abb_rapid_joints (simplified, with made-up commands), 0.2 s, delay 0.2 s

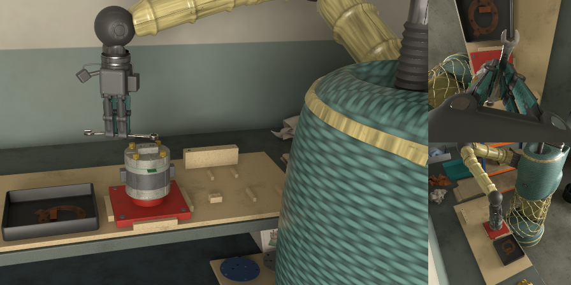R joints 121 23 66 101 117 74 28, 698 36 206, 1 1 -100, 66 -75 -1, 13. Torso joints 552. Base. Camera -247 658 642, 66 -65 -38, -69 -72 3
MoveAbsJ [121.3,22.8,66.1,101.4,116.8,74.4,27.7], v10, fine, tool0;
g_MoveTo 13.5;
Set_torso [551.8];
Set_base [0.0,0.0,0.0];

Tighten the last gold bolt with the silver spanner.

MoveAbsJ [117.0,26.3,71.0,101.0,112.4,79.2,-18.9], v100, fine, tool0;
g_MoveTo 0.0;
Set_base [0.1,0.0,0.0];
